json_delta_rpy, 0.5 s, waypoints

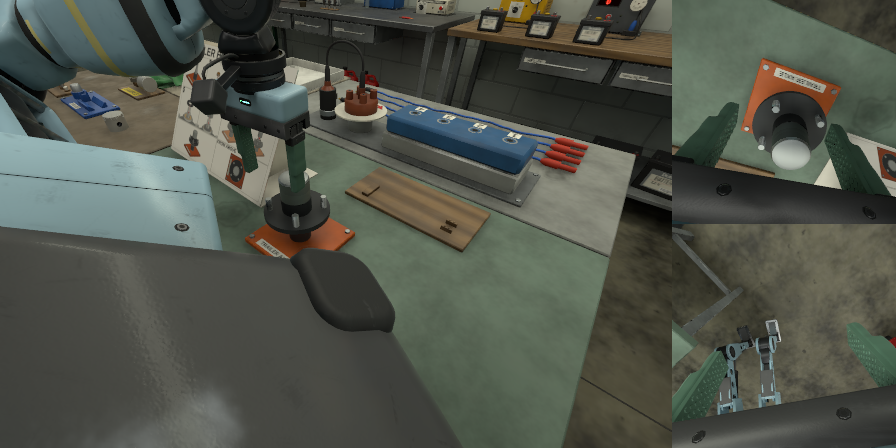R 444 -297 315, 0 0 -100, 0 -100 0, 110. L 226 454 205, 0 0 -100, -55 84 0, 80. Base. Head 67 42. Camera 166 77 438, 29 69 -67, 92 -39 0

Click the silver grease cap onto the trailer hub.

{"right": {"position": {"x": 0.1, "y": 0.3, "z": -0.1}}, "left": {"position": {"x": -27.3, "y": -35.0, "z": -1.4}, "rotation": {"roll": -0.4, "pitch": 0.2, "yaw": 0.0}}, "base": {"forward": -0.1, "left": -0.2, "turn_left": 0.0}}
